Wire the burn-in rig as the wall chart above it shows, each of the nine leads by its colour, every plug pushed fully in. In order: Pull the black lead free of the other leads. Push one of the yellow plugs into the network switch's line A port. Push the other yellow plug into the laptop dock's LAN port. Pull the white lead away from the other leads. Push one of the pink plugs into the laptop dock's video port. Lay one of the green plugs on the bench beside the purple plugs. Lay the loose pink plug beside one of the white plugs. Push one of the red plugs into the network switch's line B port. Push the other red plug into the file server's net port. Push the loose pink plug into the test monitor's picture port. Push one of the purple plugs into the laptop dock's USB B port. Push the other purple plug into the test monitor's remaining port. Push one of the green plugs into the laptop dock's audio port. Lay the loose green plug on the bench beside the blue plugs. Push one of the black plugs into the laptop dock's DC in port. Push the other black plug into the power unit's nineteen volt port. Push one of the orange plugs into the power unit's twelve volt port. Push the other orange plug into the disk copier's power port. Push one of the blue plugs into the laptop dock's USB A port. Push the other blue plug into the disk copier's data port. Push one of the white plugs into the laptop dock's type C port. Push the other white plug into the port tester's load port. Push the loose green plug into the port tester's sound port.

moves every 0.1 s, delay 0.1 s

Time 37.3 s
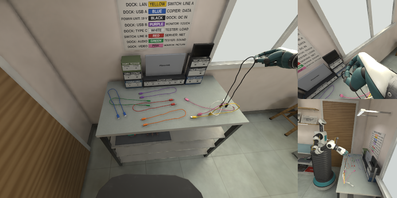C547 R623570375438554557568501574000t517540607i519551609m507545563r490543556l478542551e615587263 E501546

R504498501500499499500 B502510496
R504498500 B502509496
R504498500500499500500 B502509497
R504498500 B501509497
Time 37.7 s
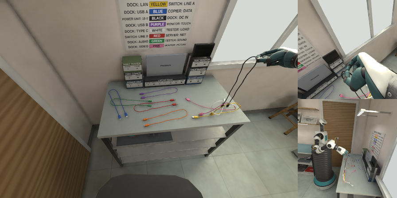C547 R625569376437554556567500574000t517540607i519551609m507545563r490543556l478542551e615587264 E501546

R503498500 B501508497
R502498499 B501507497
R503498500500499500500 B502507497
R503498500 B502507497
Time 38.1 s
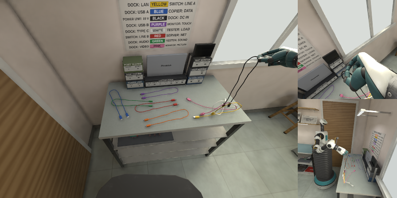C547 R627570376437554556566500575000t517540607i519551609m507545563r490543556l478542551e615586265 E501546

R502497500 B501506498
R501498500 B501505498
R501497499 B501504498
R502498499 B501504498
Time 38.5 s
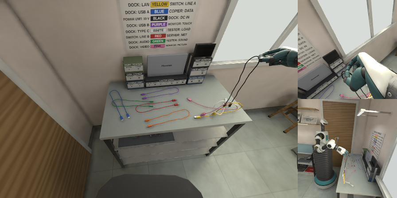C547 R628570377436554555566501575000t517540607i519551609m507545563r490543556l478542551e614585267 E501546

B500504499
R500498499501499500500
R499497499 B500502499
hold
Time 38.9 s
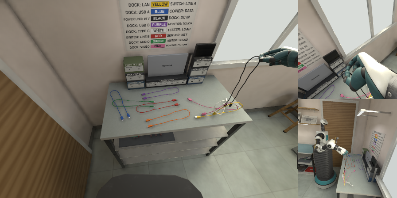C547 R629569377436553555565500576000t517540607i519551609m507545563r490543556l478542551e614585267 E501546

B501501499
R499498499
hold
hold
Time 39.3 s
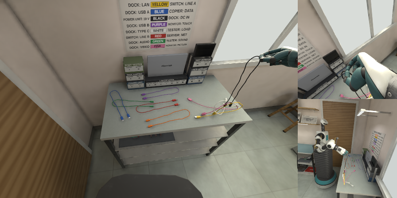C547 R630570377436553555565500576000t517540607i519551609m507545563r490543556l478542551e614585267 E501546

hold
R498504499500499500500
R497512500500498499500
R496521501499497499500
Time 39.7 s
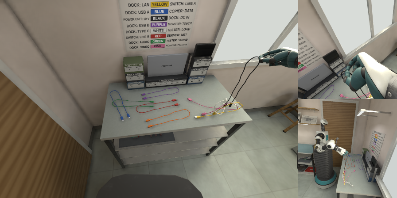C547 R629571377435553555564500576000t517540607i519551609m507545563r490543556l478542551e614585267 E501546

R495528502498496498500
R492534502498495498500
R487537502498494497500
R480535501498494496500
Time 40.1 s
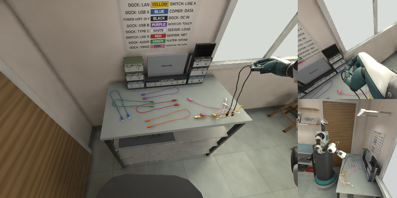C547 R627585378433556549559500580000t517540607i519551609m507545563r490543556l478542551e612589266 E501546

R472530500498493496500
R465525499497493495500
R461520499497493494500
R459517498497493494500
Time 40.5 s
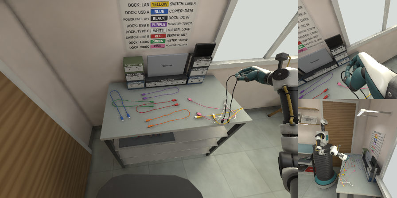C547 R615598378433563540551500586000t517540607i519551609m507545563r490543556l478542551e608596266 E501546

R459515498497492495500
R459516498497493495500
R459517498497493495500
R461520498497493495500
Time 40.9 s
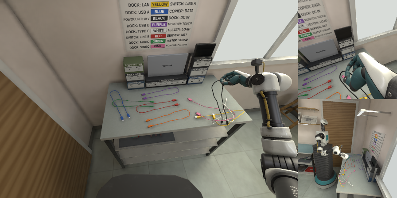C547 R598606377435569530542500591000t517540607i519551609m507545563r490543556l478542551e602604267 E501546

R463523498498493495500
R464526498498493495500
R466527498499493496500
R469529499499493496500
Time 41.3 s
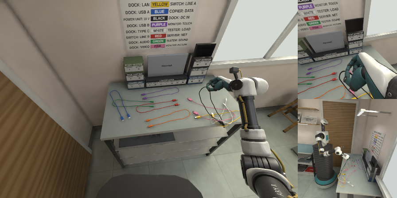C547 R583617377437575521532500595000t517540607i519551609m507545563r490543556l478542551e591612269 E501546

R471531499499494496500
R472533499499494496500
R473534498499494496500
R475535498499494496500
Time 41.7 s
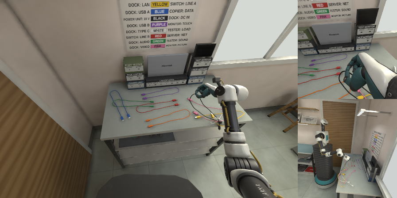C547 R572631376440578514523500597000t517540607i519551609m507545563r490543556l478542551e581619270 E501546

R476535499500494496500
R479531499500495497500
R483525498500496497500
R488517499
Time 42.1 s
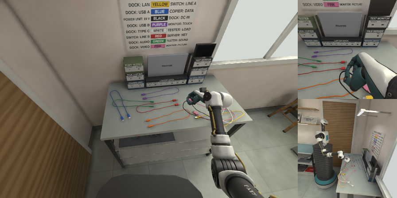C547 R563646376443581509515500599000t517540607i519551609m507545563r490543556l478542551e571623270 E501546

R492511499500499499500
R496505499499499499500
hold
hold
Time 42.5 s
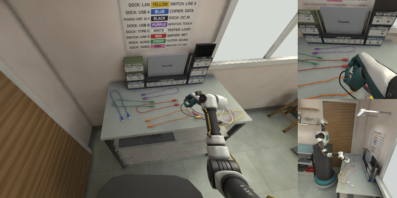C547 R560651376444583507513500599000t517540607i519551609m507545563r490543556l478542551e567625270 E501546

hold
hold
hold
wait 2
R497494502501501501500
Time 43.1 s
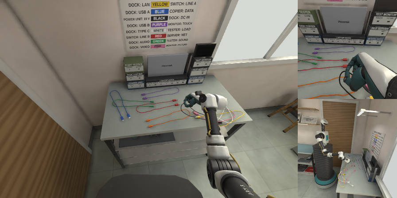C547 R560651376444583507513500599000t517540607i519551609m507545563r490543556l478542551e567624270 E501546

R496491504501502501500
R494486507501503502500
R492483510500504502500
R490479513501505503500
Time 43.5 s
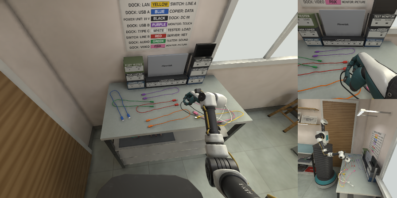C547 R558647378442581510517500599000t517540607i519551609m507545563r490543556l478542551e566624272 E501546

R489476514501506504500
R489475514501506504500
R490474514501506504500
R490475513502507504500
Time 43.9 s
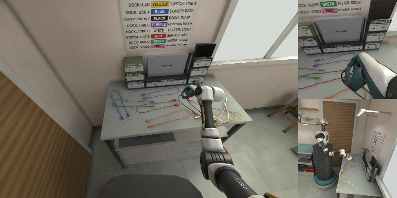C547 R554638385439578516525500597000t517540607i519551609m507545563r490543556l478542551e562622276 E501546

R491473513502507504500
R491473512502507504500
R492473512502507505500
R493477509502506504500
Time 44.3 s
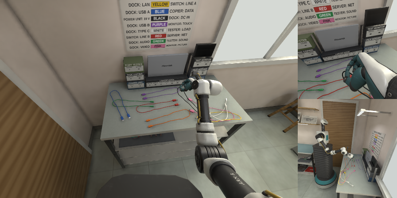C547 R551627391436573524535499594000t517540607i519551609m507545563r490543556l478542551e558620281 E501546

R495480508501505503500
R496485505501504503500
R497489503501503502500
R497494501
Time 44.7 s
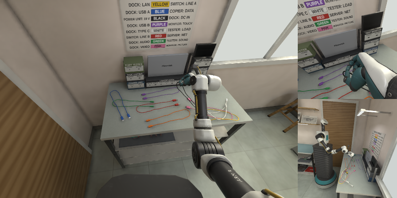C547 R549620394435570530541500591000t517540607i519551609m507545563r490543556l478542551e555618284 E501546

R498496500
hold
hold
hold
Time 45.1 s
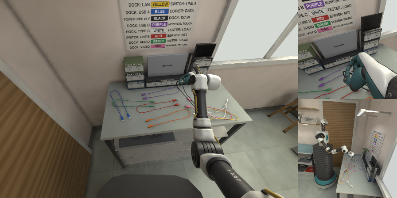C547 R549619395435569530542500591000t517540607i519551609m507545563r490543556l478542551e554617284 E501546

hold
R498497499500497500500
R498495500500492500500
R498493502500487500500
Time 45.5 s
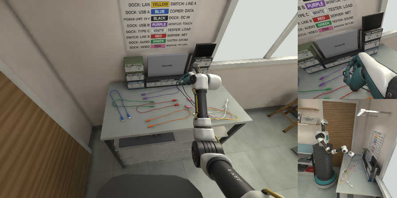C547 R549619395434569528539500592000t517540607i519551609m507545563r490543556l478542551e555617285 E501546

R498492502500483500500
R497490502500480500500
R496488503500477500500
R496487503500476500500
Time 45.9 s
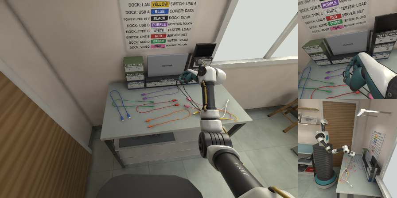C547 R548616395429569510514500599000t517540607i519551609m507545563r490543556l478542551e561610290 E501546

R496487503500476499500
R496489502500479499500
R497490502500483500500
R497493501500488500500
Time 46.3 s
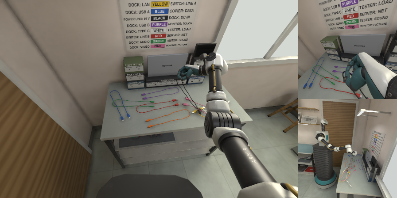C547 R546613396430570486481500598000t517540607i519551609m507545563r490543556l478542551e565594301 E501546

R498493499500492500500
R498496498500495500500
hold
hold
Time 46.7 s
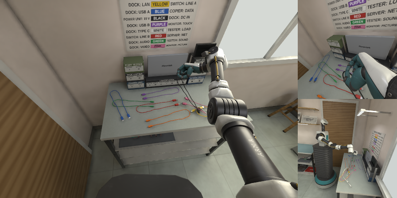C547 R546611396431569478470500595000t517540607i519551609m507545563r490543556l478542551e565581307 E501546

R498498498500501499500
hold
hold
hold
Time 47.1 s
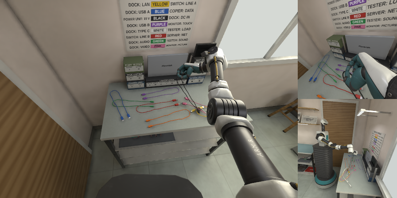C547 R546611396431570479471501596000t517540607i519551609m507545563r490543556l478542551e565582307 E501546

hold
hold
R503495497
R508491494
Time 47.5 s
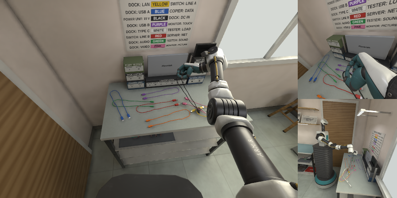C547 R546611396431570478471501596000t517540607i519551609m507545563r490543556l478542551e565582307 E501546

R515487491500501501500
R520485489500502501500
R526482487500502501500
R527479485500502502500
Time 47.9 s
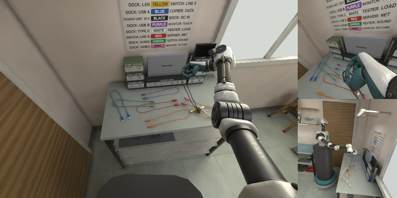C547 R554606393430569480473500596000t517540607i519551609m507545563r490543556l478542551e569584304 E501546

R528480484500502502500
R529481483500502501500
R530482481499502501500
R529483480499502502500
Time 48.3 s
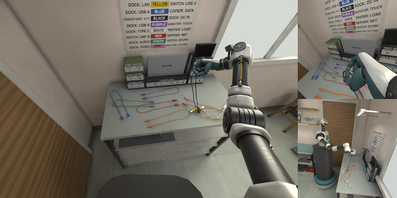C547 R566598387428568482476500597000t517540607i519551609m507545563r490543556l478542551e578586300 E501546

R529485478500502502500
R529488477500502501500
R528491475
R526493473500501501500
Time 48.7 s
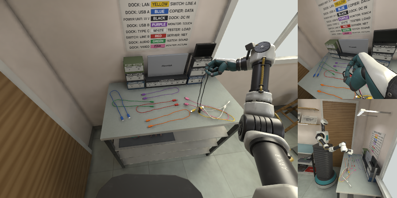C547 R578594379427566484479500598000t517540607i519551609m507545563r490543556l478542551e589588293 E501546

R525496471
R524499470
R523501469499500501500
R522503469
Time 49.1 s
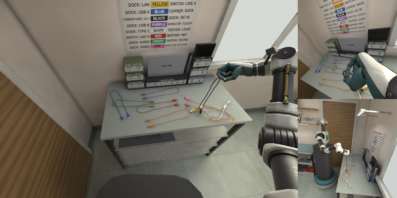C547 R589593368426566485480499598000t517540607i519551609m507545563r490543556l478542551e600590282 E501546

R520506469500499500500
R519508468501498499500
R517510467501498498500
R515511467500498497500
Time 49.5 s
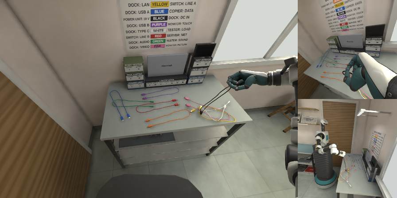C547 R599596354427566484478499598000t517540607i519551609m507545563r490543556l478542551e611590268 E501546

R514513467500497497500
R513515468501497497500
R511516469501497497500
R510517469501497496500
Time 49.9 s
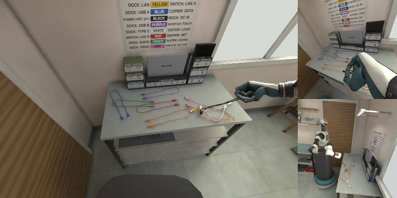C547 R605603340430570482475499597000t517540607i519551609m507545563r490543556l478542551e620585253 E501546

R508515473501497497500
R506512478501497497500
R504508484
R502505489500499499500
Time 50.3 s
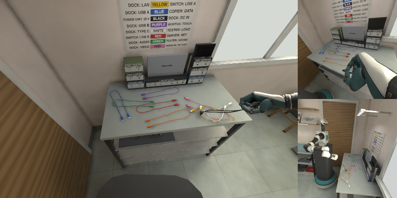C547 R609610330434573481471499596000t517540607i519551609m507545563r490543556l478542551e625575241 E501546

R501502494
hold
hold
hold
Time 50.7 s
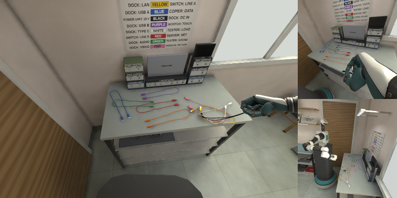C547 R610611328435573480470499595000t517540607i519551609m507545563r490543556l478542551e626571239 E501546

hold
R495496505
R492493512
R488490521499501501500
R485487528499501502500
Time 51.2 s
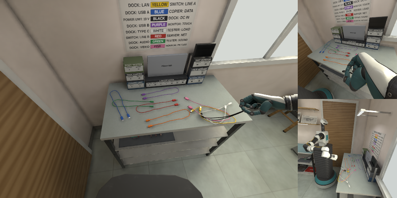C547 R608610331435573480470499595000t517540607i519551609m507545563r490543556l478542551e625575241 E501546

R479485535499501502500
R475485538499501502500
R471487539499502501500
R468491537
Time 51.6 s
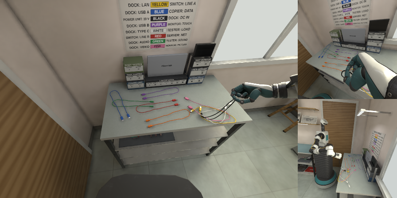C547 R601605344432570480472500596000t517540607i519551609m507545563r490543556l478542551e616589257 E501546

R465496534500502499500
R462500531501502498500
R459505526502502497500
R457509523502503496500
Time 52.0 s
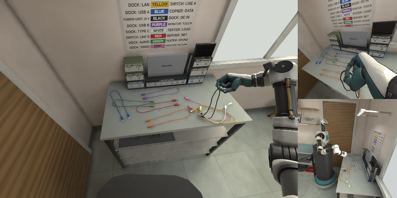C547 R587603359432571481474501597000t517540607i519551609m507545563r490543556l478542551e603597273 E501546

R457514520501503495500
R457517518501502495500
R457520516502502494500
R458522514502503494500
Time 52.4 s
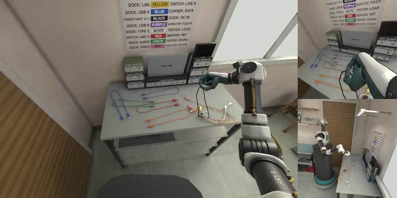C547 R569609369436575485478501597000t517540607i519551609m507545563r490543556l478542551e588605281 E501546

R459525512502503494500
R461527511502502494500
R463529510501502494500
R463532509501503494500
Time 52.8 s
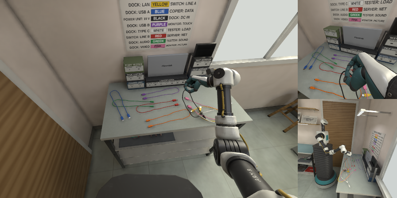C547 R553621375442581489481500598000t517540607i519551609m507545563r490543556l478542551e571613284 E501546

R465533508501503494500
R467535508501502494500
R469537507501502495500
R471539507501502496500
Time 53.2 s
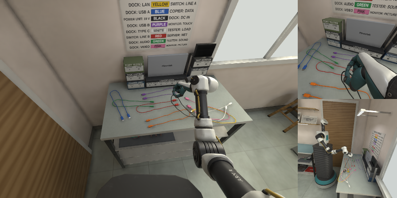C547 R539636379448585491484501599000t517540607i519551609m507545563r490543556l478542551e554617284 E501546

R473541506501502497500
R475541506
R478542505501501498500
R479542505
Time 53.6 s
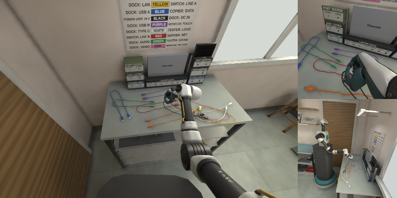C547 R528653382452587493487501599000t517540607i519551609m507545563r490543556l478542551e544619283 E501546

R483537504
R487530504
R491521502
R493514501
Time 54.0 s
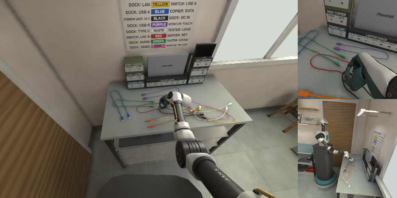C547 R521670385453588493487501599000t517540607i519551609m507545563r490543556l478542551e540617285 E501546

R496506500t502514489i503487488m500500502r500499502l500499501
Rt501500496i500502496m500500504r500497506l501498505
Rt500490500i498513499m500497508r500498508l501497506
Rt500488501i498514500m500499508r500499507l501498506
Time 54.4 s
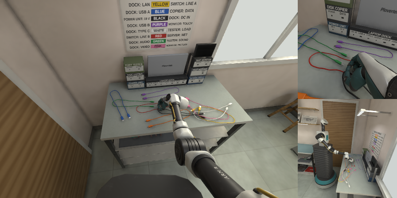C547 R519674385453588494487500599000t518539606i519552608m507545565r490542558l478541553e539615287 E501546

Ri498512501
Rt500496500i500504500m499501504r500500502
Rl500500501
Ri500499500m500500501l500500501
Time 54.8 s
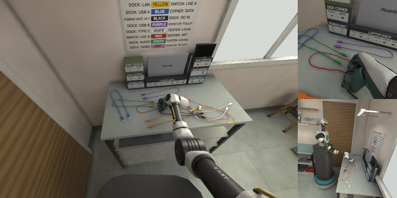C547 R519674385453588494487500599012t518528607i517566607m506544573r490541565l479539558e539616287 E501546

hold
R499497499
R501491497
R502485495
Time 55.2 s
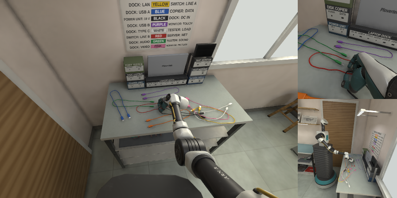C547 R519674385453588494487500599012t518528606i517566607m506543574r490541565l479539559e539616286 E501546

R503481493
R503480493
R502481494
R502481494
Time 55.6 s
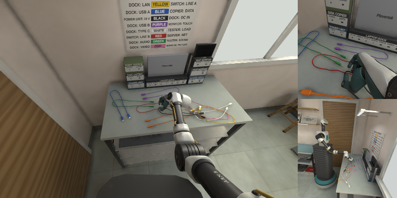C547 R521667383453588494487500599012t518528606i517566607m506543574r490541565l479539559e539619283 E501546

R503481494
R503482494
R501488496
hold
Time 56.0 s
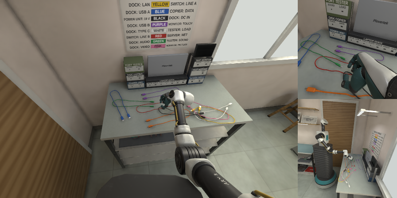C547 R522660381453588494487500599012t518528606i517566607m506543574r490541565l479539559e539620281 E501546

hold
hold
R499498499
R504500499500504500500t500502499i500498499
R513503499500510499500t500509497i501492497m500500498r500500499l500501498
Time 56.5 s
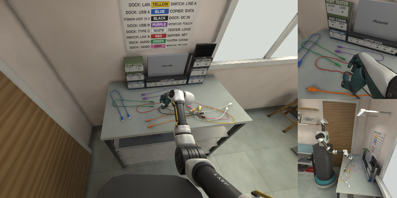C547 R522659381453588494487500599012t518528606i517566607m506543574r490541565l479539559e539621281 E501546

R519506498500515499500t500504499i501497499m499500500r500499500l500501500
R520506498500516498500t501510497i502491497m500500498r500500498l500500498
R520507498500517498500t500499501i500499501m500500501r500500501l501500501
R520507499500517498500t501504498i501494498m500500498r500500499l501500499
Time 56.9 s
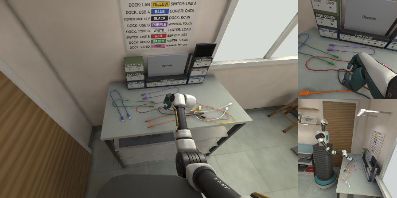C547 R529662381454589502506501600002t518535604i519560606m506543573r490540565l478539558e540624276 E501546

R520507499500516498500t499494503i498505503m500500502r500500502l500500502
R520507499500516498500i499505502
R515505499501513498500
R507502499500507499500
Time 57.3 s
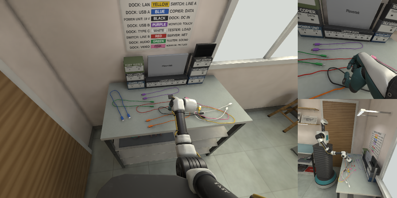C547 R539666381458590513530500596004t518533606i518560607m506543574r490540566l478539559e540626272 E501546

hold
hold
hold
hold
R490505502
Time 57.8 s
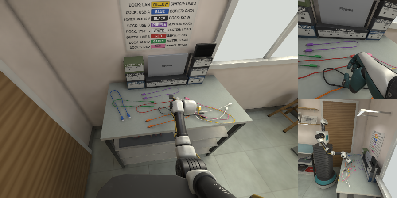C547 R541667381459590515535500594007t517531607i518562607m506543574r490540566l478539560e540627272 E501546

R483512505
R485515504
R493512501
R498508499
